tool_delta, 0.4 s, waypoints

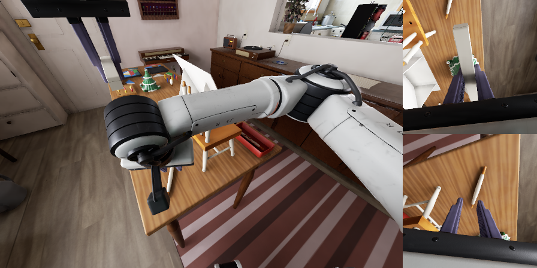R -86 338 229, -4 91 41, -100 0 -10, 32. L -211 108 333, -18 94 29, -85 0 -52, 21. Base. Head -8 42. Camera 442, 0 67 74, 100 0 0

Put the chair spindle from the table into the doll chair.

R503525515503504509500 L500500500500500500479
